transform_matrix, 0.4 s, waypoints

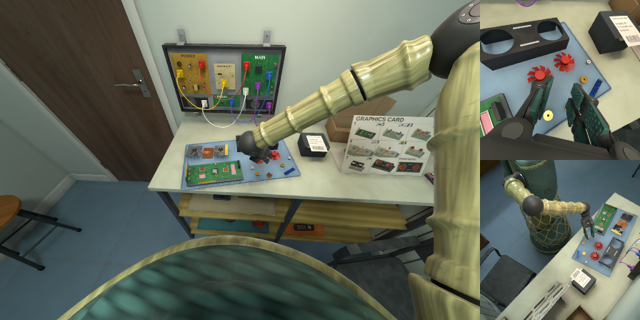R 675 55 118, 57 -20 -80, -33 -95 0, 35. Camera 127 22 680, 65 18 -74, 27 -96 0
matrix: 0.757 -0.327 0.565 0.675 -0.260 -0.945 -0.199 0.055 0.599 0.004 -0.801 0.118; gripper: 0.035

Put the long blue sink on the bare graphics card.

matrix: 0.620 -0.649 0.441 0.710 -0.518 -0.761 -0.390 -0.081 0.589 0.014 -0.808 0.104; gripper: 0.040
